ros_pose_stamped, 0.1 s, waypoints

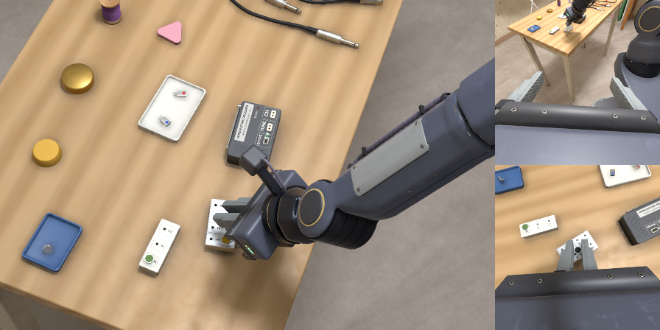R 331 -519 47, 33 -53 -78, -85 -53 0, 12. L 393 31 227, -18 -87 -46, -96 25 -9, 110. Camera 552 -111 1045, -24 -41 -88, -91 41 6
right_pose: {position: {x: 0.3307, y: -0.5194, z: 0.0472}, orientation: {x: 0.825, y: -0.458, z: 0.289, w: 0.163}}
right_gripper: {position: 0.0118}
left_pose: {position: {x: 0.3925, y: 0.0309, z: 0.2270}, orientation: {x: 0.504, y: -0.690, z: 0.348, w: 0.386}}
left_gripper: {position: 0.1100}

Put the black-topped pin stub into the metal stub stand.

right_pose: {position: {x: 0.3331, y: -0.5220, z: 0.0468}, orientation: {x: 0.824, y: -0.458, z: 0.289, w: 0.163}}
right_gripper: {position: 0.0092}
left_pose: {position: {x: 0.3926, y: 0.0308, z: 0.2272}, orientation: {x: 0.504, y: -0.690, z: 0.349, w: 0.386}}
